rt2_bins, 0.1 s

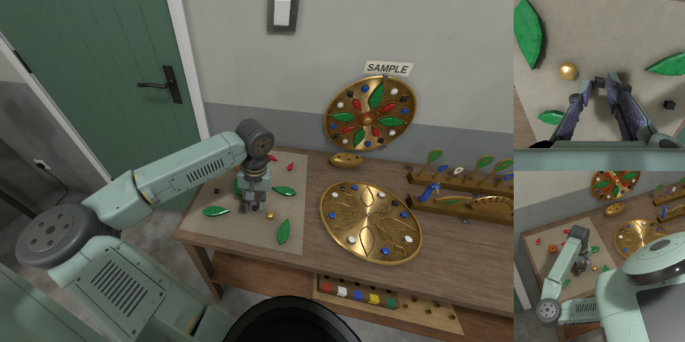R 558 187 811, 0 0 -100, -27 96 0, 27. Base. Camera 231 33 1305, 65 29 -70, 41 -91 0

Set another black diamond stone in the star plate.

0 128 128 127 128 128 128 197 128 128 128
